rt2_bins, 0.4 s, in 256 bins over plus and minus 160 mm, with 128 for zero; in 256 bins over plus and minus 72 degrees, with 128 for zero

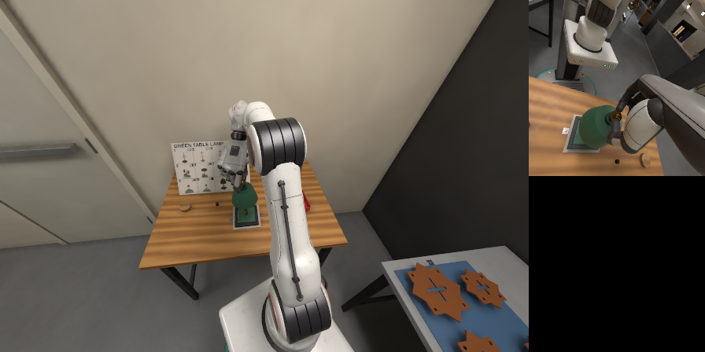R 530 -61 246, -1 0 -100, -74 67 1, 10, tips 24 44 154, 25 87 156, 9 64 89, -14 60 80, -31 59 72. Camera 14 115 797, 64 -36 -68, -49 -87 0

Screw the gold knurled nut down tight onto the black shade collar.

0 128 128 128 128 128 128 242 127 124 129 127 132 129 128 128 128 128 128 128 128 128 128
